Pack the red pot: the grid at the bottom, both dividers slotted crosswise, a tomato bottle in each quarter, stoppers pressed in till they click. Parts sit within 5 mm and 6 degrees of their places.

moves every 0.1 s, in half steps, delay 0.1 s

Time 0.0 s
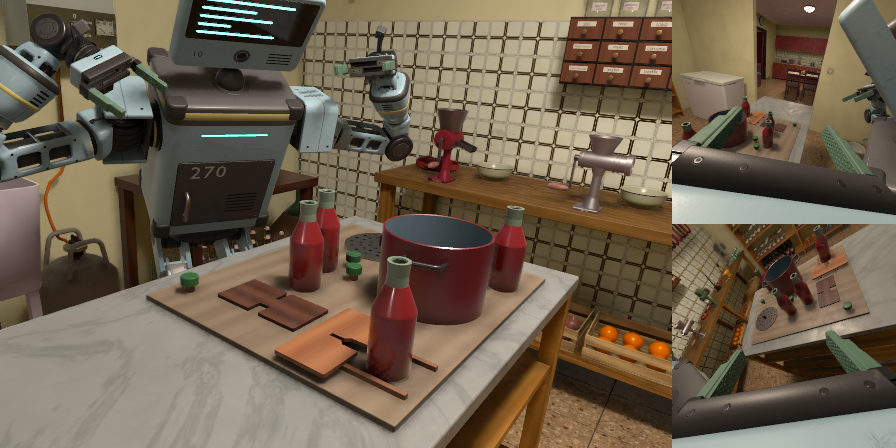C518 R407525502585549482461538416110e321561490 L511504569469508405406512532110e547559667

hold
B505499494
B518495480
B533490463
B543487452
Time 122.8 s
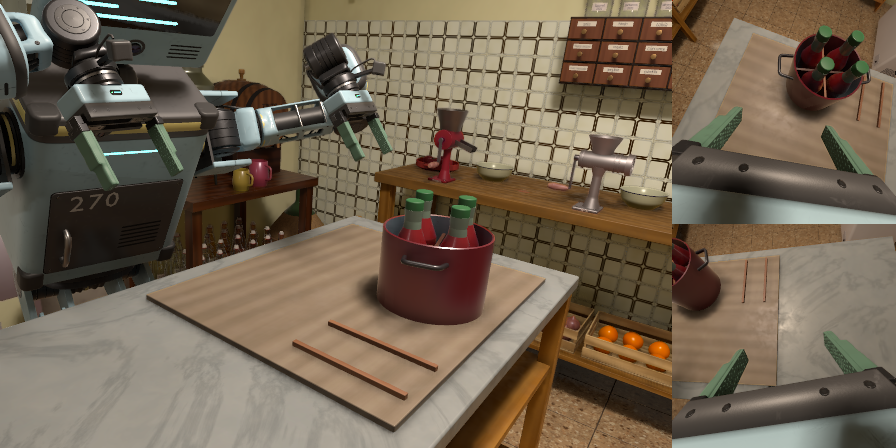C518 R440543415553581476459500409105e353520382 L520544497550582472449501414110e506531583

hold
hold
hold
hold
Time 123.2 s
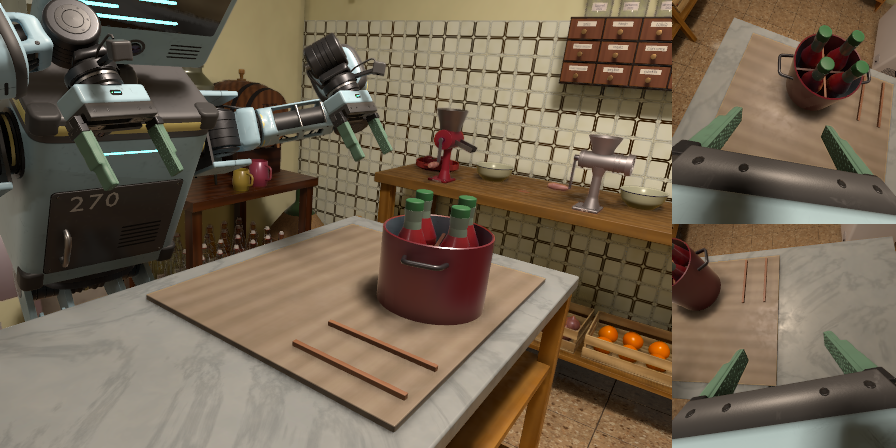C518 R440543415553581476459500409105e353520382 L520544497550582472449501414110e506531583

hold
hold
hold
hold
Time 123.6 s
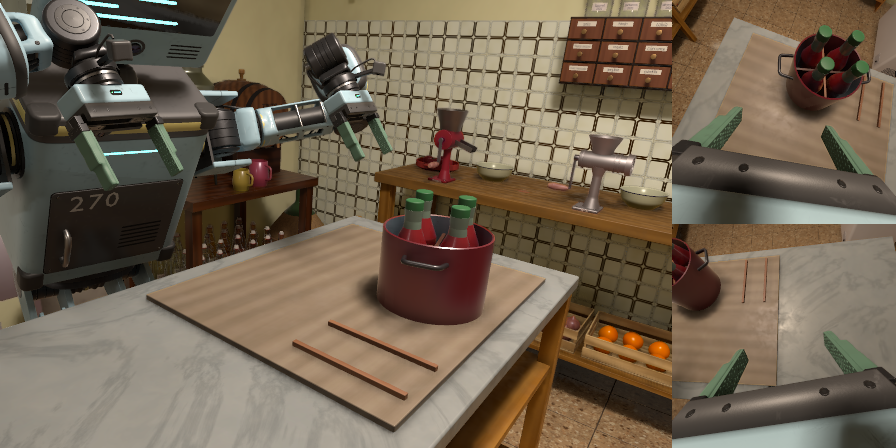C518 R440543415553581476459500409105e353520382 L520544497550582472449501414110e506531583

done
